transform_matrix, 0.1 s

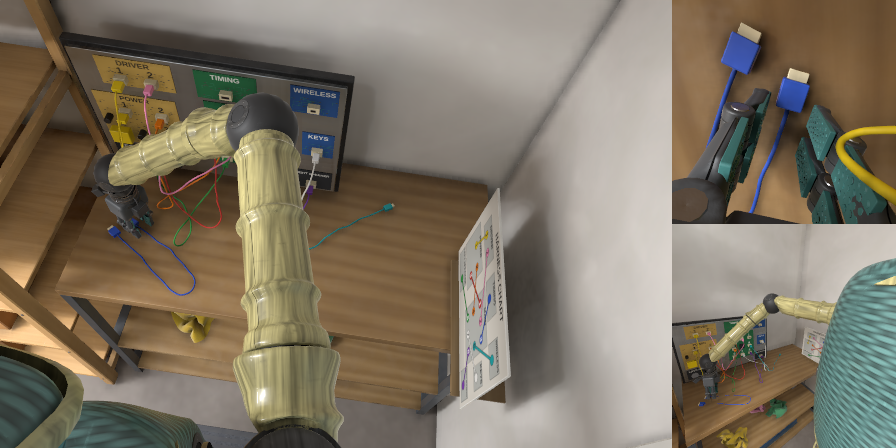R 790 66 791, 4 3 -100, 72 -70 1, 34. Camera 33 -214 1954, 49 -17 -85, -21 -98 8
matrix: 0.697 0.716 0.042 0.790 0.715 -0.698 0.035 0.066 0.054 0.006 -0.999 0.791; gripper: 0.034

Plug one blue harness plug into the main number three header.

matrix: 0.697 0.716 0.042 0.789 0.715 -0.698 0.034 0.066 0.054 0.006 -0.999 0.780
